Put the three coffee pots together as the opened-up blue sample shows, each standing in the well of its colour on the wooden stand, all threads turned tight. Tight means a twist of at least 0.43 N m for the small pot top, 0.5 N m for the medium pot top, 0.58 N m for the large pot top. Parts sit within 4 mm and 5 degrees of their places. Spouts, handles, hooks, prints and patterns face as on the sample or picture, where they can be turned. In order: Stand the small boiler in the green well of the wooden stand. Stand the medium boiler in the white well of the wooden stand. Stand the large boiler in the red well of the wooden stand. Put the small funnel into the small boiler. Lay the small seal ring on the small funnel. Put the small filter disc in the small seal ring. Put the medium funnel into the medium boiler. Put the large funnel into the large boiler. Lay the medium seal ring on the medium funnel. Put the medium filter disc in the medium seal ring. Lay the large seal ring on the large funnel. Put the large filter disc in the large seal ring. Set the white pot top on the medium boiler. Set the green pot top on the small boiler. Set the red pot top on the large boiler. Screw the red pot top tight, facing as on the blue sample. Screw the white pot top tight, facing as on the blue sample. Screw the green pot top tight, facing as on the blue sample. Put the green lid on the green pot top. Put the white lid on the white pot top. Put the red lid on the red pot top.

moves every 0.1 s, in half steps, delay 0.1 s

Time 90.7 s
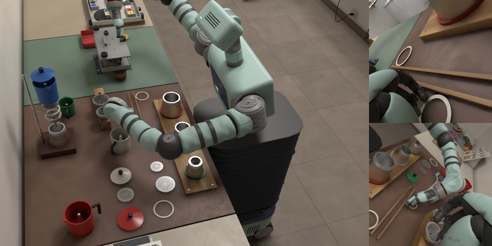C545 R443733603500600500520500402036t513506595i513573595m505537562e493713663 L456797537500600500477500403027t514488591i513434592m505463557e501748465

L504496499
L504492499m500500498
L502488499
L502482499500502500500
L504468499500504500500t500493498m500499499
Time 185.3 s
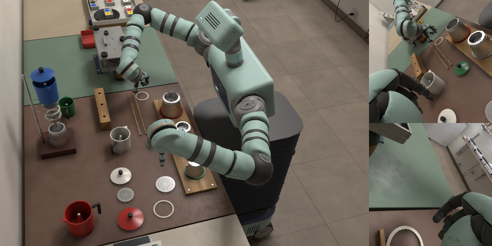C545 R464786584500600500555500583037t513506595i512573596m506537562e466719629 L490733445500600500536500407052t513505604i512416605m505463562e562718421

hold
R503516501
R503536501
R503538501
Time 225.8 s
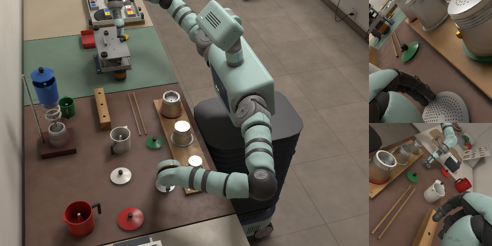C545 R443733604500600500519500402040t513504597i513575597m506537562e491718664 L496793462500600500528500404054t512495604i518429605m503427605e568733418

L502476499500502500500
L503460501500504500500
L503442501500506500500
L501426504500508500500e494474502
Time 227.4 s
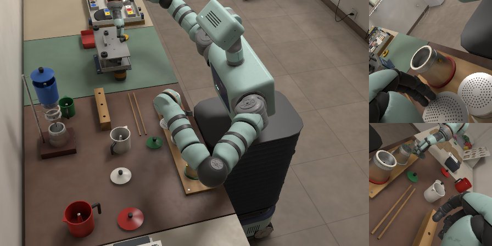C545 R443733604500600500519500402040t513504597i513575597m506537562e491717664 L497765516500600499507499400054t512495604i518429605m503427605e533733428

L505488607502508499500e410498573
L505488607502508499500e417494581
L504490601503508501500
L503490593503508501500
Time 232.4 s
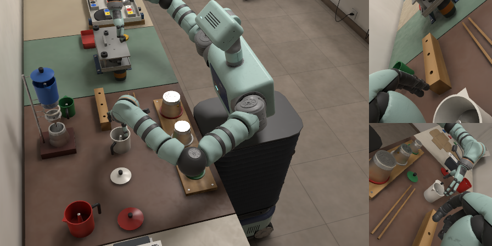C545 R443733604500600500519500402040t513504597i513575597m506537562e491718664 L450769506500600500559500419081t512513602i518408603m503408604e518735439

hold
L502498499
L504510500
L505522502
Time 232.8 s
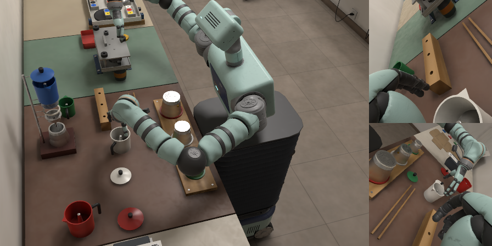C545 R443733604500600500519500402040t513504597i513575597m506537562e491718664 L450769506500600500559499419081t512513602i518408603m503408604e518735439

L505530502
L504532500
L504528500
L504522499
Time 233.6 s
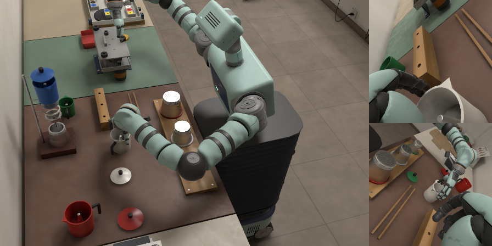C545 R443733604500600500519500402040t513504597i513575597m506537562e491718664 L451779506500600500559499419081t512513602i518408603m503408604e518740439

hold
Lt500494502i500505502m500506501
hold
Li500505502
Li500503501m500505500
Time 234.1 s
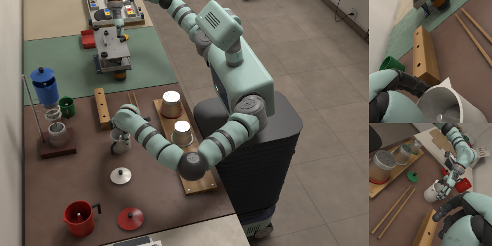C545 R443733604500600500519500402040t513504597i513575597m506537562e491718664 L451779506500600500559499419081t512508604i518412605m503413605e518740439

Lt500497500i500505500m500505500
Lt500495500i500504500m500505500
Lt500495500i500504500m500505500
Lt500499500i500498500m500505500
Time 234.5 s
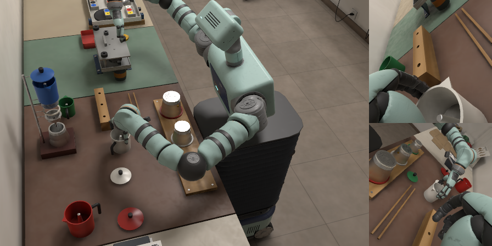C545 R443733604500600500519500402040t513504597i513575597m506537562e491718664 L451779506500600500559499419074t513504604i518417605m503418605e518740439

Lt500499500i500501500m500501500
Lt500489501i500508501m500503500
Lt500478501i500515501m500505500
Lt501472500i500517501m500509500
hold
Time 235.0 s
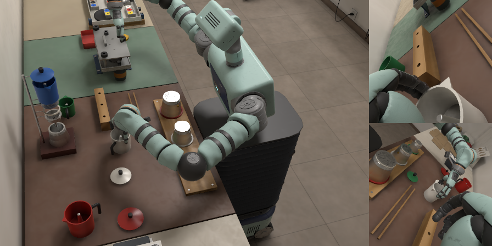C545 R443733604500600500519500402040t513504597i513575597m506537562e491718664 L451779506500600500559499419070t512502604i518419605m503420605e518740439

Lt501472499i499518500m500510499
L502494499m500510500
L502488499
L504474500500506500500
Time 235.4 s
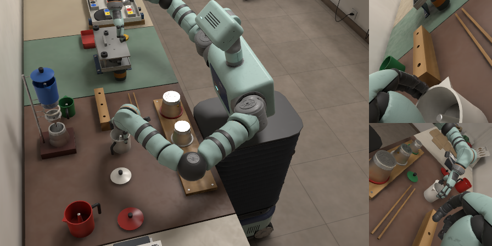C545 R443733604500600500519500402040t513504597i513575597m506537562e491718664 L451779506500600500559499419069t513501605i517420605m503420605e518740439

L504460500500516500500
L502446499500526500500
L502434499500532500500
L516426502500534500500
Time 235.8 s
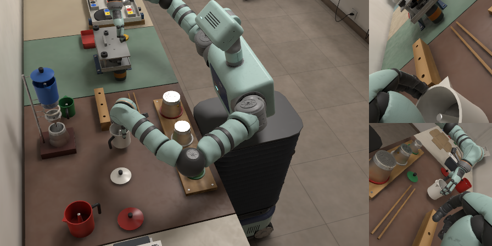C545 R443733604500600500519500402040t513504597i513575597m506537562e491718664 L451770506500600499547499412069t513501605i517419605m503420605e517737440

L536422505500536500500
L561434509500536500500
L582456512500536500500
L592472512500536500500
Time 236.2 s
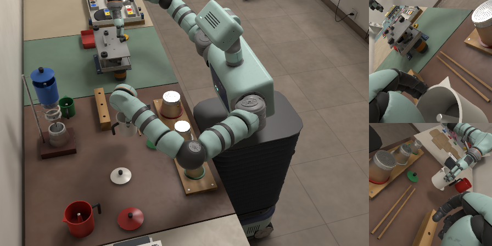C545 R443733604500600500519500402040t513504597i513575597m506537562e491718664 L460756508500600499521499402069t513501605i517419605m503420605e517729440

L597482514500536500500
L597484514501536497500
L597484514501536497500
L597484514499536498500
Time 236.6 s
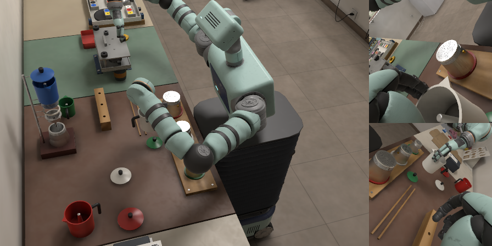C545 R443733604500600500519500402040t513504597i513575597m506537562e491718664 L481752511499600500493500400069t513501605i517419605m503420605e522727436

L598484516499538498500
L591486514499538498500e509490495
L582488512499536498500
L568490510501536497500
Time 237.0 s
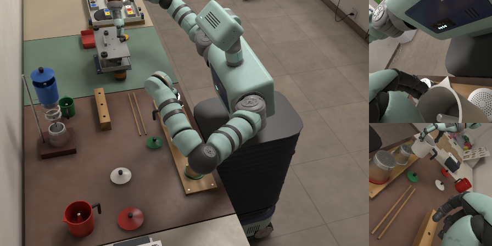C545 R443733604500600500519500402040t513504597i513575597m506537562e491718664 L501749514499600499465499406069t513501605i517419605m503420605e525725434

L552496508501536497500
L536500505499528498500
hold
L506496500500502500500
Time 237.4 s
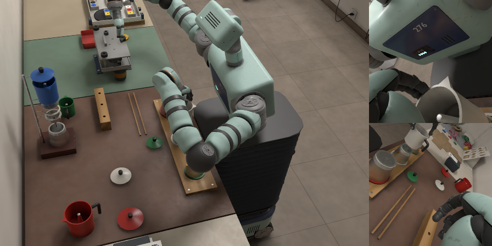C545 R443733604500600500519500402040t513504597i513575597m506537562e491718664 L510748516500600500445499416069t513501605i517419605m503420605e524725435

L504496499
hold
L502508499
L503526501503500501500
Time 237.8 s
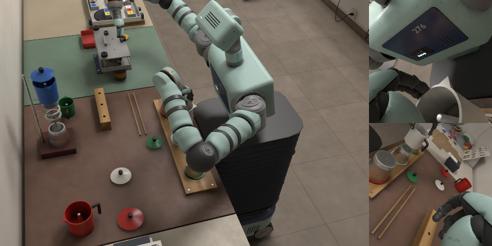C545 R443733604500600500519500402040t513504597i513575597m506537562e491718664 L510749516500600500445500417069t513501605i517419605m503420605e524725435

L503536501503500503500
L503534501504500505500
L504526500
L504516500501500502500
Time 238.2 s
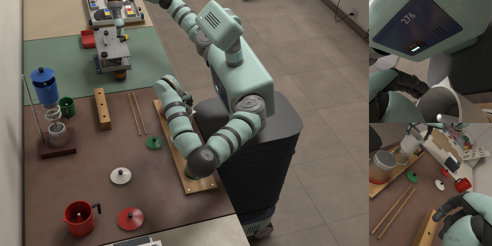C545 R443733604500600500519500402040t513504597i513575597m506537562e491718664 L510757516498600502445500417069t513501605i517419605m503420605e525729433

L503508501
L502504499
L502502499
hold
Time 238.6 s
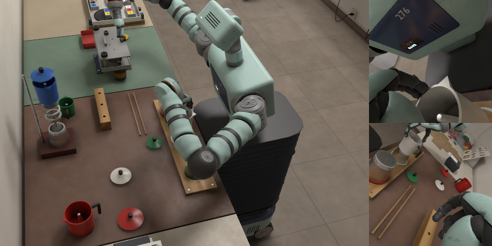C545 R443733604500600500519500402040t513504597i513575597m506537562e491718664 L511759516497600502445500417069t513501605i517419605m503420605e525730433

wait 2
Lt500487501i500509501m500505500
Lt499500500i500501500m500501500
L502498499t500501500i500499500m500499500
Lt500501500i500498500m500498500
L502496499t500501500i500498500m500498500
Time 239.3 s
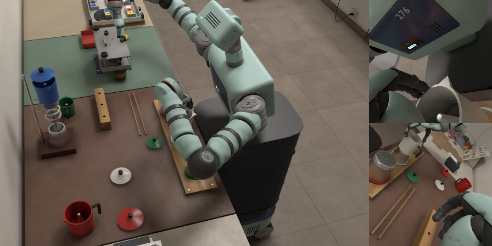C545 R443733604500600500519500402040t513504597i513575597m506537562e491718664 L510759516497600502445500417073t513504604i518418605m503419605e525731433

L502494499t500502500i500498500m500497500
L502486499t500507499i500494500m500492500
L504476499t500509498i500492498m500491499
L504466499
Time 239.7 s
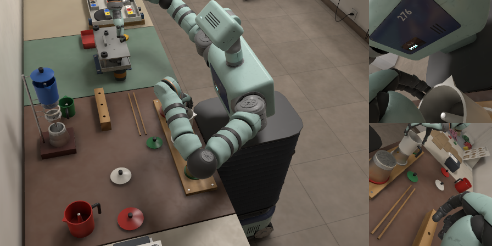C545 R443733604500600500519500402040t513504597i513575597m506537562e491718664 L510757516497600502445500417081t513508604i518412604m503413606e525730433

L502460495500498500500i500497499
L496460478500486500500m500499499
L489464455500474500500
L484472431499470498500
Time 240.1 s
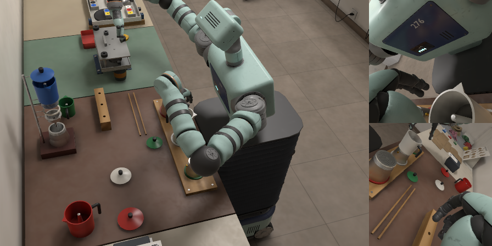C545 R443733605500600500519500402040t513504597i513575597m506537562e491718664 L509749513497600502451500413081t513513602i518408603m503408604e527726432

L480476415499470498500
L475476407500470500500
L474476405498470501500
L474478405497468499500
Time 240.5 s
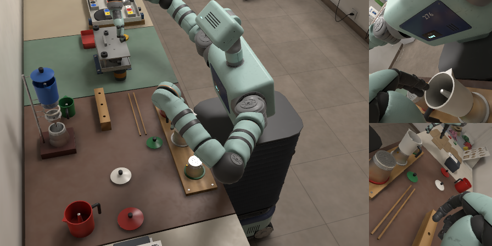C545 R443733604500600500519500402040t513504597i513575597m506537562e491718664 L504744494497600502473501404081t513513602i518408603m503408604e543723424

L474478405497468499500
L474478405497470499500
L474476405499470498500
L474478405499468498500
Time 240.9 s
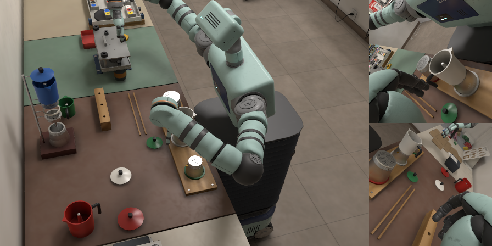C545 R443733604500600500519500402040t513504597i513575597m506537562e491718664 L498739473498600501496501400081t513513602i518408603m503408604e556720421

L475478407497468499500
L478480414497470499500
L480482426497470499500
L484484442497468499500
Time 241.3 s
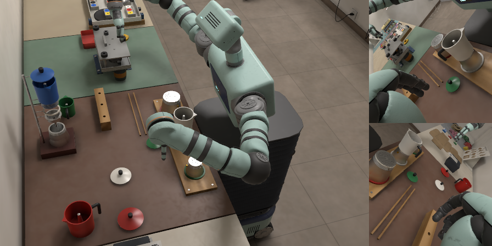C545 R443733604500600500519500402040t513504597i513575597m506537562e491718664 L492735453500600501520501402081t513513602i518408603m503408604e561718421

L487488456497470499500
L495494476498482501500
L500496494
hold
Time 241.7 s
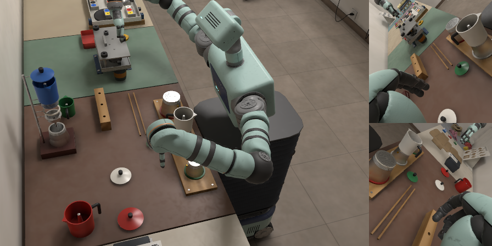C545 R443733604500600500519500402040t513504597i513575597m506537562e491718664 L490733445500600500537500407081t513513602i518408603m503408604e562717421

hold
hold
L503498501
hold
L503498503
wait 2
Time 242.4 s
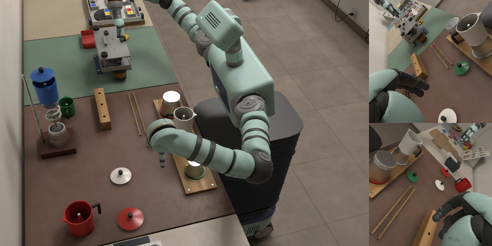C545 R443733604500600500519500402040t513504597i513575597m506537562e491718664 L489733445500600499537500407081t513513602i518408603m503408604e562717421

hold
Re499492496
Re503482497
Re507476497 L502498499
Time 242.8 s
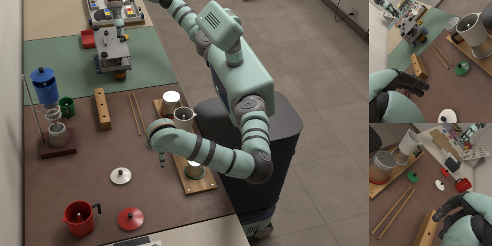C545 R443733604500600500519500402040t513504597i513575597m506537562e492717664 L489733445500600499537500407081t513513602i518408603m503408604e562717421

Re507476497
Re507474495 L503498501
Re507476495
Re504478494
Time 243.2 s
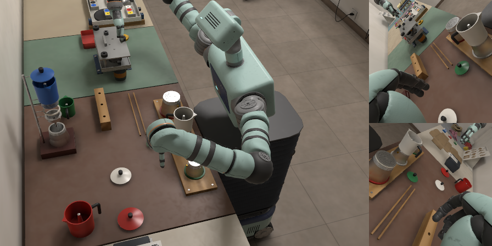C545 R443733604500600500519500402040t513504597i513575597m506537562e494711664 L489733445500600499537500407081t513513602i518408603m503408604e562717421

Re504480494
Re502480493
Re503478492
Re505476492
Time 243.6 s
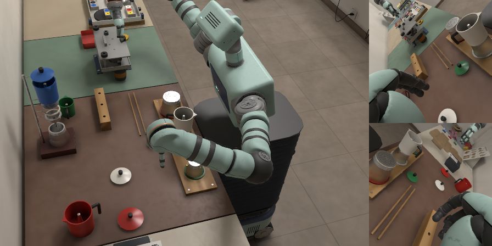C545 R443733604500600500519500402040t513504597i513575597m506537562e496707663 L489733445500600499537500407081t513513602i518408603m503408604e562717421

hold
hold
hold
B503501500
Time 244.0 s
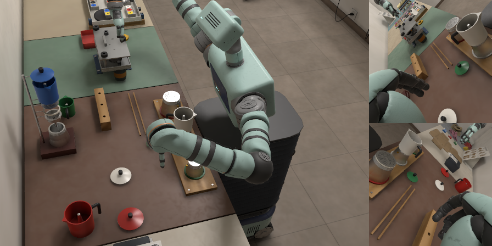C545 R443733604500600500519500402040t513504597i513575597m506537562e497704662 L489733445500600500537500407081t513513602i518408603m503408604e562717421

B513503499
B526506498
B536508497
B540509497
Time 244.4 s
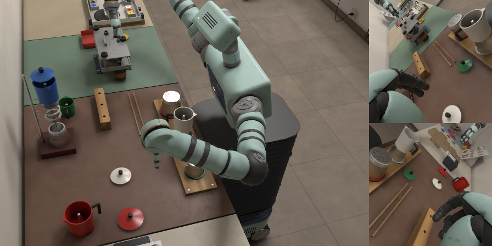C545 R438733601499600500519500402040t513504597i513575597m506537562e492704659 L483733443499600499536499407081t513513602i518408603m503408604e556717418

B534508498
B521505499
hold
R521488511
